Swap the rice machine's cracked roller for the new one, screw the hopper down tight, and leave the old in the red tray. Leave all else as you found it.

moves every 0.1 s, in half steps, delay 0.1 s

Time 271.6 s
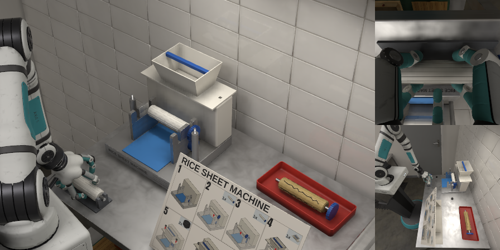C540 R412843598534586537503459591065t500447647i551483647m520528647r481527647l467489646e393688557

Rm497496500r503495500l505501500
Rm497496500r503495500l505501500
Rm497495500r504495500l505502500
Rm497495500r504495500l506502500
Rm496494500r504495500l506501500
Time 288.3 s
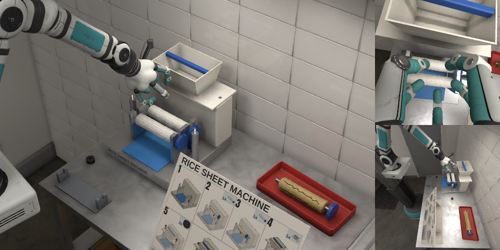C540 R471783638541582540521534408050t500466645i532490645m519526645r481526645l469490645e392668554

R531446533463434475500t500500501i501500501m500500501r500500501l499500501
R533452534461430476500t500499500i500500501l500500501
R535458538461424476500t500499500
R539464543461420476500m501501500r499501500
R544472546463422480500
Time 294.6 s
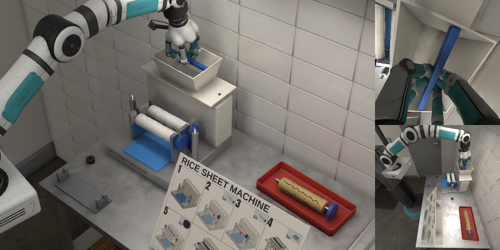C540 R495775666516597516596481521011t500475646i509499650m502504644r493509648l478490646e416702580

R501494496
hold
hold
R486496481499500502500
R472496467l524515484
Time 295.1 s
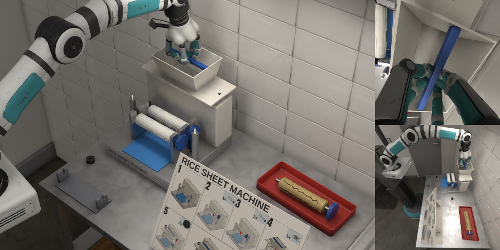C540 R495775665515598516596482521011t500475646i509499650m502504644r493509648l478490646e417703581

R461492454498498499500
R456494447497496501500
R451496441
R449498437498496503500
R447506435
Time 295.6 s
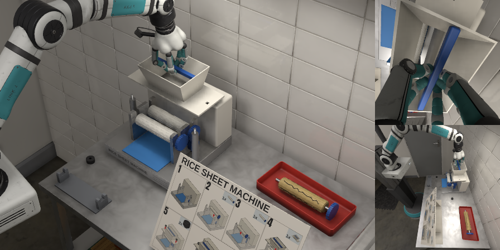C540 R483775652514598514596483523011t500475646i509499650m502504644r493509648l478490646e409687572

R451518441496498502500
R469536460497498501500l523516484
R488546482
R497540493499500502500
R499526497
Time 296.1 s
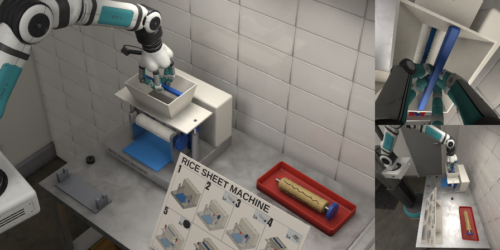C540 R475785642513598513595484526011t500475646i509499650m502504644r494509648l478490646e404679566

R498510496
hold
hold
hold
R499498497
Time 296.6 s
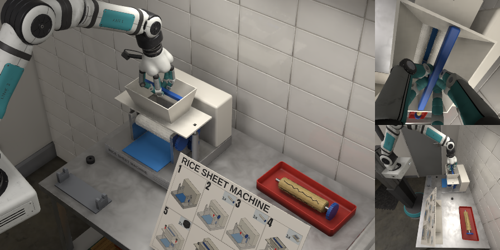C540 R475787642513598513595484526011t500475646i509499650m502504644r494509648l478490646e404680567

R499502497
R499504497
R499504497
R499506497l523517485
R501508496
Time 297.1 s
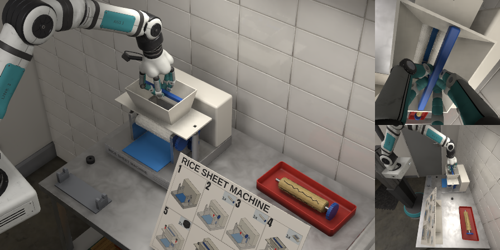C540 R475789642513598513595484526011t500475646i509499650m502504644r494509648l478490646e405680567

hold
hold
R501492496
R501484496
R498484496500502500500
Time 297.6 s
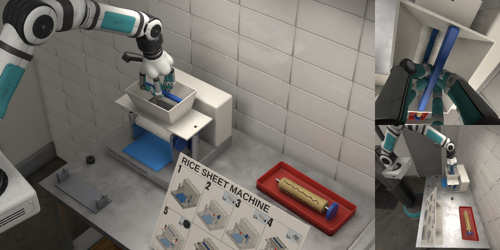C540 R475789642513598512595484526011t500476646i509499650m502505645r494509648l478490646e405681567

R495488497l523517484
R497496498502502501500
R499502497
R501506496500500500500
R499506497
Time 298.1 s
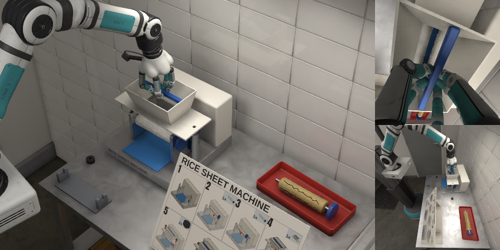C540 R474789642512598513596485524011t500476646i509499650m502505645r494509648l478490646e404680567

hold
R498498496
Rl522518484
hold
R499498497
R499504497499500502500
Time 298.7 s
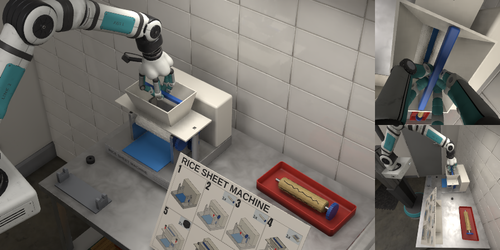C540 R474790642513598512596485524011t500476646i509499650m502505645r494509648l478491646e405681568

R501512498
R501514498499500502500
R501512498
R499504497
hold
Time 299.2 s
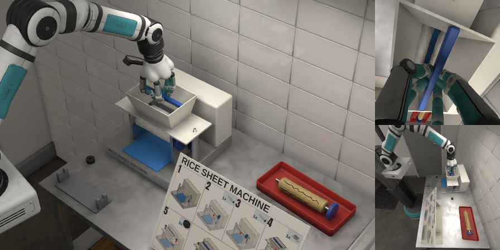C540 R475794642512599511596486524011t500476646i509499650m502505645r494509648l478491646e406683569

hold
R499500497t501516492i473508481m489484486r515479482l519510489
Rt500505498i490503495m496494496r506492495l506505497
Rt500499500i500500499m501500500r500501500l499500500
Ri501499499
Rt500500499i500499498m500500499r500500499
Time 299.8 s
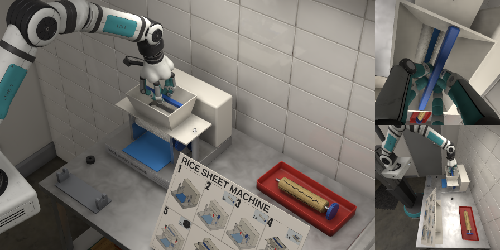C540 R475794642512599511596486524015t500474647i512498650m503506645r492512649l477489646e406683569

Rt500500499i500500498m500501500r500499499l499501500
Rt500498500i501499498m501502500r499501499l497500500
R499498497500500500500t500493500i505497498m506507501r496504499l492499500
Rt500488500i510495498m511513501r493508498l488499500
Rt500488500i515493498m514518501r490513498l487498500
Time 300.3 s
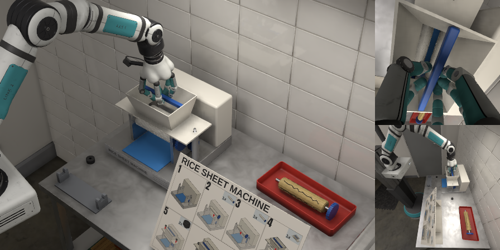C540 R475794642512599511596486524024t500469646i515497648m506509645r490514648l472489646e406683569

Rt500493500i516494499m512516501r491512499l492499500
Rt500498500l498500500
Rt500502500
Rt500503500l502501500
Rt500503500i501499500l503501500
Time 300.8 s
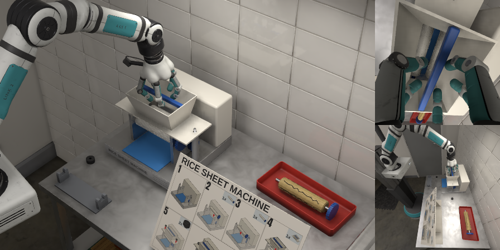C540 R475794642512599511596486524054t500461646i532490646m519527646r480527647l463488646e406683569

Rt500503500
Rt500503500l503501500
R498494496t500501500i499500500m500499500r501499500l501500500
R498480496t500503500i496501500m498497500r502497500l503501500
R494460494500498500500t500504500l504501500
R488442492498488499500t500504500
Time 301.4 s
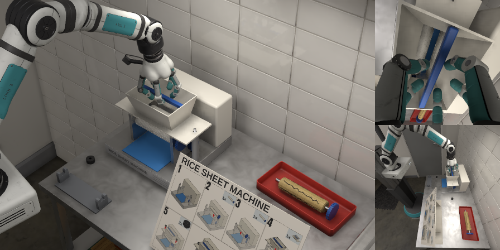C540 R474792642512599511596486524049t500466646i531490646m519526646r481526647l468490646e406682569

R477434492495474497500t500501499i498501499m499498499r502497499
R455452489490446493500t500507497i489504496m493490496r508490495l510503496
R437480487487420491500t500501500i500500501m500500501r501500500l501500500
R431496485485408490500t500504499i494502498m497495498r504495498l506502498
R429502484483406489500t500497502i505498502m503505502r496505502l497499502
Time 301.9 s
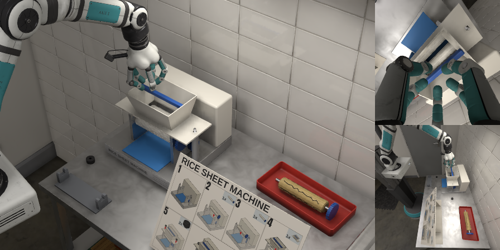C540 R463781640513599509572485568037t500472645i525492645m515521645r486520645l474491645e398674564

R431506485482406491500t500499501
R431508485481406492500m503504502
R430510486483408493500
R431512485483408493500
R435516485482408495500
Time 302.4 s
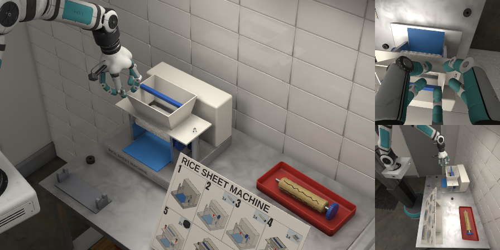C540 R443783637515599505490496599043t500470646i528491646m518524647r483524646l472491646e388669560

R441522487482406495500
R446530488482406495500
R450536488479408496500
R456542490478408497500
R461546490479406498500
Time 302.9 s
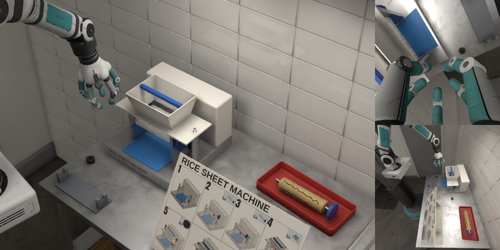C540 R427793634517598500412516545043t500470646i528491647m518524647r483524646l472491646e382668561

R465552491481408499500
R467556492479408498500
R470558492479408498500
R471562493478408500500
R476564493478408500500
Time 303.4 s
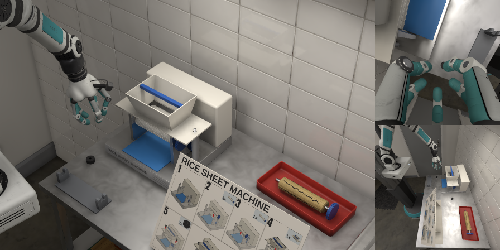C540 R419807632520598497408517466043t500470646i528491647m518524647r483524646l472491646e381671568

R476566493479406503500
R477566492479408503500
R477568492477412502500
R478578493482424502500
R483582496486442503500
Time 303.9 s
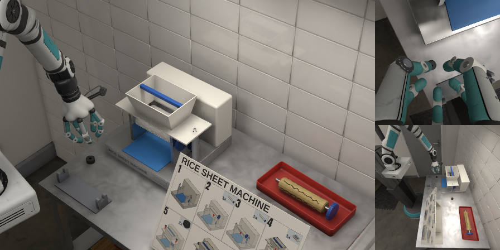C540 R413827631522597493467501406044t500470646i528490647m518524647r483524646l472491646e382680580

R491566496492466502500
R497544498497488501500
R499520497
R501504496
hold
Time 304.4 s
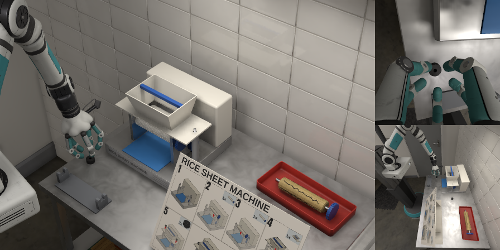C540 R411840631522597493488495401044t500470646i528490647m518524647r483524646l472491646e383689589

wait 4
R500498500
hold
R499498497
hold
hold
R501520496
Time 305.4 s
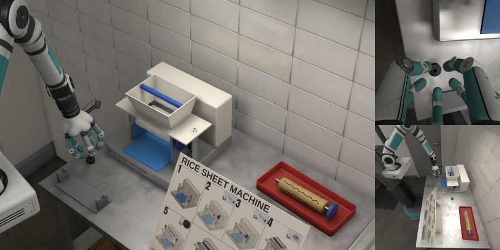C540 R411840631522597493488495401044t500470646i528490647m518524647r483524646l472491646e383689589

R502540494
R501542496
R501534496
R499520494
R499506497
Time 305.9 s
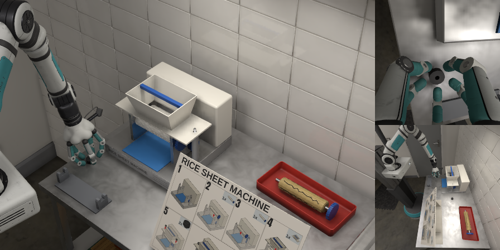C540 R411849630522597492488495401044t500470646i528490647m518524647r483524646l472491646e385696593

hold
Rl499500501
Ri499501500m499499500r500500501l500500501
Rt500504501i496502500m497496500r502497501l503501501
hold
Rt500505500i495501500m497496500r503495500l504501500
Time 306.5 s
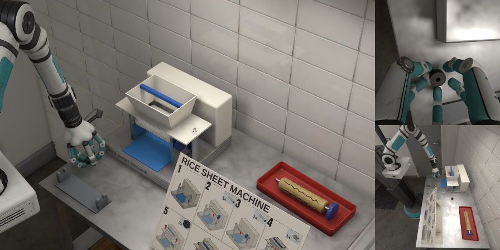C540 R411850630522597493488495401040t500472647i526492647m516522647r483523647l474492646e385696594

Rt500506500i495501500m497496500r504495500l505501500
Rt500506500i495501500m497496500r504495500l504501500
Rt500505500i495502500m497496500r504495499l504501500
Rt500504500i495502500m496495500r504495499l505502500
Rt500503498i496501498m497497498r503496498l503501498
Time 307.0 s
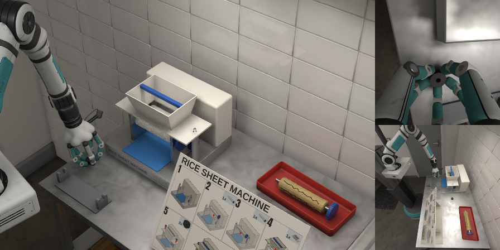C540 R411850630522597493488495401027t500479647i521493647m513518647r487518647l479493647e385696594

Rt500506496i493502495m495493495r505493495l507502496
hold
Rt500506497i494502497m496494496r504493496
Rt500505498r504494497
hold
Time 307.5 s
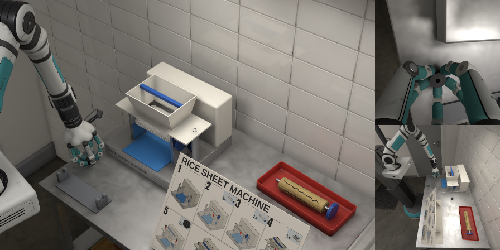C540 R411850630522597493488495401025t500480646i520493646m512517646r488517647l480493646e385696594

hold
R499476497
R501452498
R507428504500502500500
R514412512500506500500
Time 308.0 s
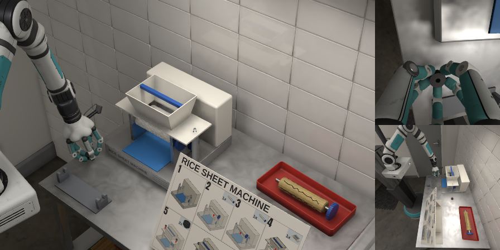C540 R412841631522597493488495401025t500479647i520493646m512517646r488517647l480493646e384690589

R523404523502512501500
R532404531502516501500
R534402535499518502500
R536402536497518501500
R536406539500518500500
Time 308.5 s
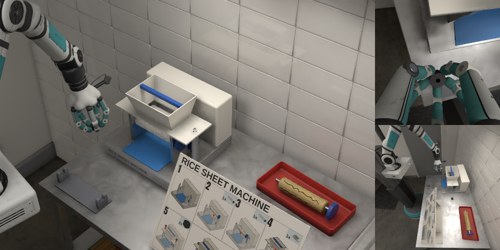C540 R419817639520597490475496403025t500479647i520493646m512517646r488517647l480493646e384681580

R540410541500518500500
R547416548498518499500i494501497m497495497l506504497
R553426555500518500500
R556450560500518500500
R561472560499518497500
